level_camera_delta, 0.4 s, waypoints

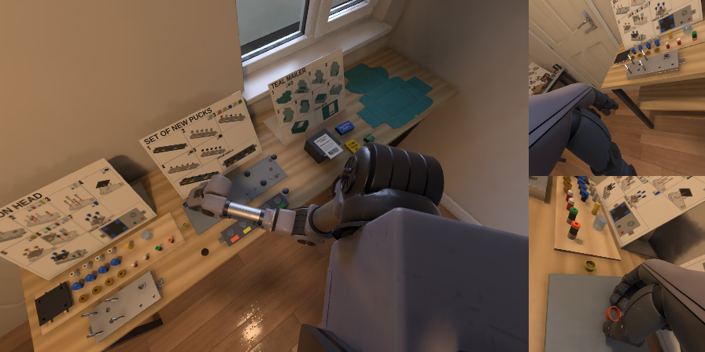R -258 844 272, 0 100 0, -100 0 8, 26, tips 15 27 124, 22 67 125, 5 67 125, -11 40 66, -27 37 60. L -233 678 -322, 0 100 0, 97 0 -25, 96, tips 15 12 123, 26 -105 124, 5 -106 125, -16 -106 122, -40 -102 103. Base. Camera 865, 0 89 45, 100 0 0

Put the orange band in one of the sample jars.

R500501500500500500491t500505500i500496500m500496500r500500500l500499500 L500500500t500500500 B500500500
